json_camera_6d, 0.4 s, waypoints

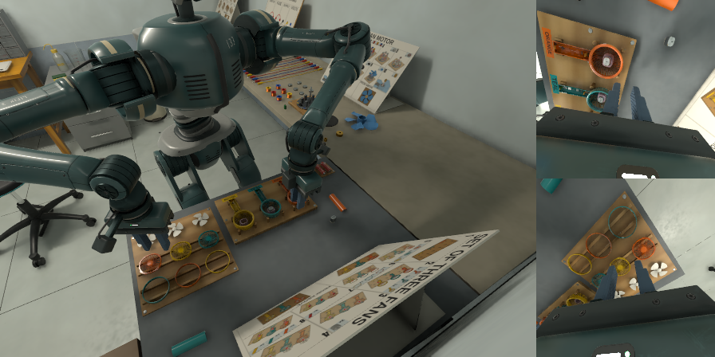R -253 149 573, 2 72 69, -100 2 1, 32. L 81 61 695, 0 72 69, 48 61 -64, 20. Base. Camera 592, -2 -72 -69
{"right": {"position": [-0.253, 0.149, 0.573], "rotation": [0.005, 0.690, -0.724, -1.000, 0.018, 0.010], "gripper": 0.032}, "left": {"position": [0.081, 0.061, 0.695], "rotation": [0.878, -0.332, 0.345, 0.479, 0.606, -0.635], "gripper": 0.020}, "base": [0.000, 0.000, 0.000]}

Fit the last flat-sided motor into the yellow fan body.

{"right": {"position": [-0.253, 0.149, 0.573], "rotation": [0.006, 0.689, -0.725, -1.000, 0.018, 0.010], "gripper": 0.032}, "left": {"position": [0.174, 0.080, 0.693], "rotation": [0.862, -0.354, 0.364, 0.508, 0.591, -0.627], "gripper": 0.020}, "base": [0.000, 0.000, 0.000]}
